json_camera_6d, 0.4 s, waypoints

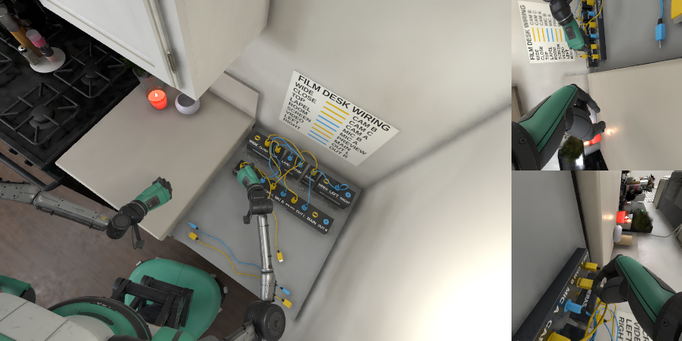R -9 4 1026, 35 -36 87, -84 -54 11, 0, tips 12 43 124, 16 60 126, 7 44 63, -10 42 56, -22 41 52. L -338 56 908, -30 -43 85, -94 28 -19, 10, tips 15 -29 124, 15 -64 126, 6 -44 74, -10 -40 66, -21 -39 59. Base. Camera 1028, 8 -35 -93
{"right": {"position": [-0.009, 0.004, 1.026], "rotation": [-0.426, 0.765, 0.483, -0.836, -0.537, 0.113], "gripper": 0.000, "thumb": [0.012, 0.043, 0.124], "index": [0.016, 0.060, 0.126], "middle": [0.007, 0.044, 0.063], "ring": [-0.010, 0.042, 0.056], "little": [-0.022, 0.041, 0.052]}, "left": {"position": [-0.338, 0.056, 0.908], "rotation": [0.157, 0.858, 0.488, -0.941, 0.281, -0.191], "gripper": 0.010, "thumb": [0.015, -0.029, 0.124], "index": [0.015, -0.064, 0.126], "middle": [0.006, -0.044, 0.074], "ring": [-0.010, -0.040, 0.066], "little": [-0.021, -0.039, 0.059]}, "base": [0.000, 0.000, 0.000]}

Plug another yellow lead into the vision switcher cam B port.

{"right": {"position": [-0.007, 0.012, 1.041], "rotation": [-0.424, 0.777, 0.466, -0.836, -0.534, 0.129], "gripper": 0.000, "thumb": [0.016, 0.058, 0.118], "index": [0.019, 0.043, 0.120], "middle": [0.007, 0.045, 0.062], "ring": [-0.010, 0.044, 0.055], "little": [-0.021, 0.042, 0.051]}, "left": {"position": [-0.337, 0.055, 0.909], "rotation": [0.155, 0.859, 0.487, -0.940, 0.280, -0.194], "gripper": 0.009, "thumb": [0.015, -0.030, 0.124], "index": [0.015, -0.065, 0.125], "middle": [0.006, -0.044, 0.074], "ring": [-0.010, -0.041, 0.065], "little": [-0.021, -0.040, 0.059]}, "base": [0.000, 0.000, 0.000]}
